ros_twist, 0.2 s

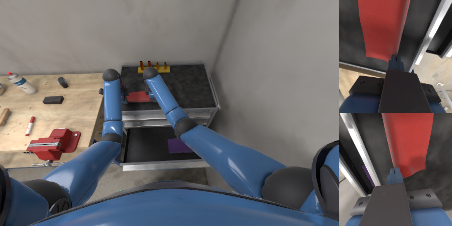R 633 64 997, 11 0 -99, 99 2 11, 2. L 630 254 998, 11 0 -99, -99 -2 -11, 2. Base. Camera 102 -3 1656, 54 -3 -84, -5 -100 0

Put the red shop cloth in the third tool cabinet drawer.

right_twist: {linear: {x: -0.015, y: 0.003, z: 0.148}, angular: {x: 0.02, y: -0.63, z: -0.02}}
right_gripper: {position: 0.000}
left_twist: {linear: {x: -0.015, y: 0.000, z: 0.142}, angular: {x: 0.00, y: -0.61, z: 0.00}}
left_gripper: {position: 0.000}
cmd_vel: {linear: {x: 0.000, y: 0.000}, angular: {z: 0.00}}
